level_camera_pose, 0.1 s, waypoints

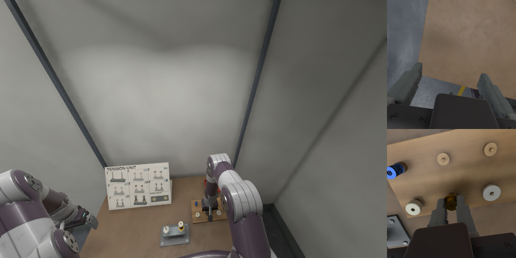R 97 905 387, 0 100 -1, 100 0 10, 19. L -515 722 240, 0 100 0, 97 0 23, 94. Base. Camera 959, 0 56 83, 100 0 0
R524726347500600499600500510019 L371680310500600500597500523094 B500500500

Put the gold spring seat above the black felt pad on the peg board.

R524729347501600500600499510013
